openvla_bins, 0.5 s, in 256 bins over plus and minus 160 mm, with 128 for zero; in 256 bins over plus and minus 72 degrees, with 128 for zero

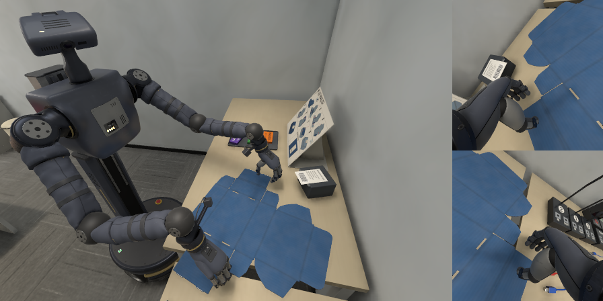R -38 356 622, -10 72 68, 86 41 -31, 52, tips 15 14 124, 21 80 125, 4 80 125, -12 81 122, -27 83 109. L 178 116 907, -10 73 68, -86 -40 31, 52, tips 15 -13 124, 21 -80 125, 4 -80 125, -12 -81 122, -28 -83 109. Base. Camera 721, -6 -78 -62

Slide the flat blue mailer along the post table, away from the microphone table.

129 152 148 128 128 128 137 128 128 128 128 128 128 128 128 128 128 128 128 128 128 128 128 153 147 128 128 128 138 128 128 128 128 128 128 128 128 128 128 128 128 128 128 128 128 128 128
